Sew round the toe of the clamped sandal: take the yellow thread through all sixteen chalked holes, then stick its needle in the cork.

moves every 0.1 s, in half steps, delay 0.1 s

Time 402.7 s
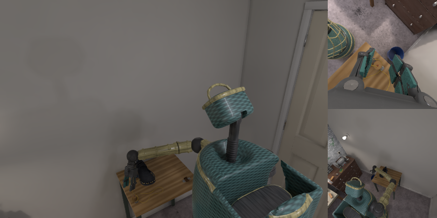C527 R424790517482594471416500554050e553734557

hold
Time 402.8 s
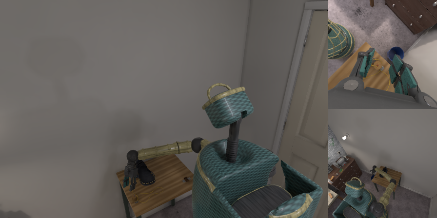C527 R424790517482594471416500554050e553734557

done
